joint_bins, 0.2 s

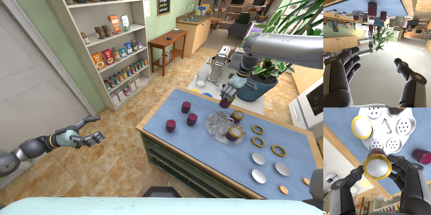R joints 117 34 -139 61 -71 35 -6, 643 -417 1090, -1 -1 -100, -50 87 0, 61, tips 0 -39 144, 23 33 147, 0 39 147, -23 31 146. L joints 80 105 -121 120 14 52 -30, 395 298 1115, 44 -90 -2, 90 44 1, 83, tips 0 52 145, 23 -49 147, 0 -49 147, -23 -49 147. Torso joints 818. Base. Camera 134 2 1543, 67 1 -74, 1 -100 0

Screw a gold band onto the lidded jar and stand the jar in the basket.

118 141 142 138 128 110 129 93 128 128 128 128 128 128 128 128 128 128 128 128 128 128 128 128 128 128 128 169 128 128 128 128 128 128 128 128 128 128 128 128 128 128 128 128
